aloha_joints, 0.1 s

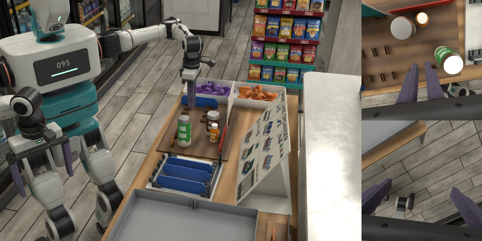R joints 93 40 -74 84 -90 108 -136, 518 -245 237, 0 0 -100, 0 -100 0, 128. L joints 98 91 -90 117 94 -96 62, 344 435 168, 1 0 -100, 58 -81 1, 15. Torso joints 322. Base. Camera 1419 -470 968, -67 52 -53, 62 78 -1
[1.702, 1.580, -1.565, 2.040, 1.632, -1.684, 1.087, 0.12, 1.616, 0.707, -1.288, 1.463, -1.568, 1.884, -2.380, 1.00, 0.322, 0.000, 0.000, 0.000]

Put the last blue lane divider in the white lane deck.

[1.683, 1.744, -1.552, 2.070, 1.611, -1.695, 0.957, 0.14, 1.617, 0.706, -1.288, 1.464, -1.569, 1.885, -2.379, 1.00, 0.322, 0.000, 0.000, 0.000]
